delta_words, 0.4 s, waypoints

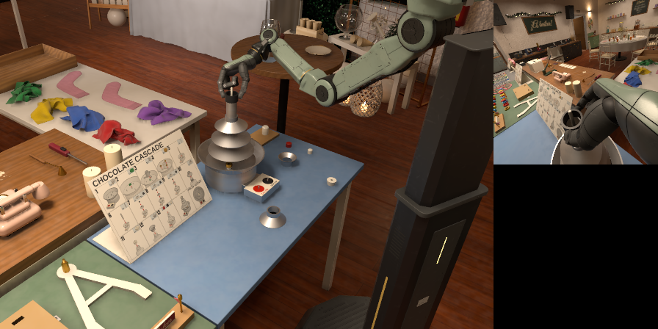R -37 733 1540, -7 71 -70, -99 1 11, 27, tips 19 24 148, 20 86 150, 8 54 76, -13 51 67. Base. Camera 1113, 2 56 83, 100 -3 0

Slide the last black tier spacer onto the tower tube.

R down 9 tipaway 0 close 15t502516497i502484497m500500500r500499501 B500500500
